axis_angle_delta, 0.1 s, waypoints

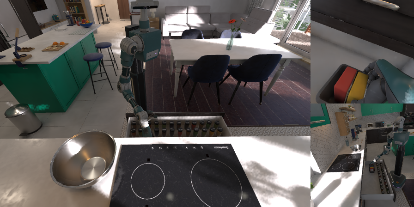R 452 -324 626, 31 21 -92, 71 -70 8, 45, tips 15 5 124, 15 85 125, 6 44 72, -10 40 64, -21 39 58. Camera 925 -764 1554, -55 54 -64, 71 71 -1

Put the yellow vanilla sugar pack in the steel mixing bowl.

position: 0.1 0.0 3.8; rotation: -0.17 -0.09 -0.98 0.5; gripper: 2.9; thumb: 0.1 1.6 -0.1; index: 0.1 -1.6 -0.1; middle: 0.0 0.0 -0.5; ring: 0.0 0.0 -0.5; little: 0.1 0.1 -0.3
